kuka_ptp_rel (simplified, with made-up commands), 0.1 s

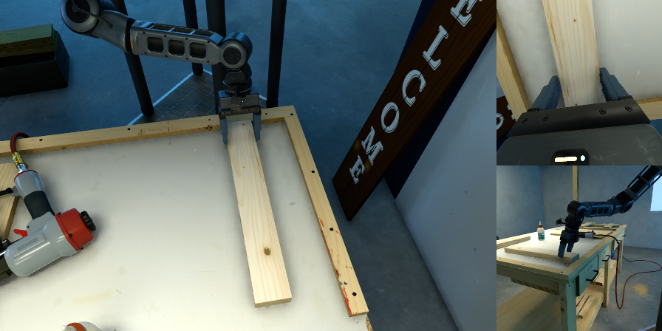R joints -41 41 -78 78 -158 83 70, 418 596 44, 24 23 -94, 71 -71 1, 74. Torso joints 469. Camera 949 984 769, -50 -35 -79, -57 82 0

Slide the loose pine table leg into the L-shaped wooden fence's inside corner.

PTP_REL {A1 -0.10, A2 -0.23, A3 0.41, A4 0.00, A5 -0.27, A6 0.09, A7 -0.26}
GRIP(61.0)
